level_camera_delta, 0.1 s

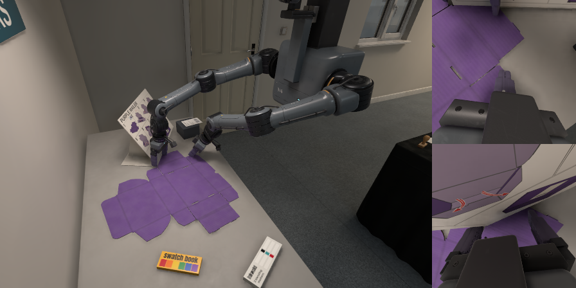R -286 734 976, -12 99 4, 32 0 95, 94. L -121 740 1027, -57 81 13, 25 2 97, 0. Base. Camera 760, 1 55 84, 100 -2 0

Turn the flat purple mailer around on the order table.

R502502505501503500499 L511519500499500496505 B500500500
